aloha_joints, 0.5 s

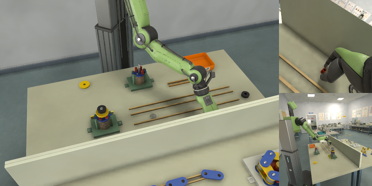R joints 23 20 56 -47 40, 589 -392 826, 6 7 -100, 76 -65 0, 14, tips 15 26 125, 15 67 126, 6 43 75, -10 41 66. Torso joints 832. Base. Camera 624 -1176 1749, -31 62 -72, 90 43 -1
[0.399, 0.349, 0.978, -0.824, 0.694, 0.14, 0.015, 0.026, 0.125, 0.015, 0.067, 0.126, 0.006, 0.043, 0.075, -0.010, 0.041, 0.066, 0.832, 0.000, 0.000, 0.000]

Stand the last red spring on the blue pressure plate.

[0.401, 0.348, 0.973, -0.820, 0.694, 0.05, 0.015, 0.032, 0.125, 0.015, 0.060, 0.126, 0.006, 0.043, 0.075, -0.010, 0.041, 0.065, 0.832, 0.000, 0.000, 0.000]
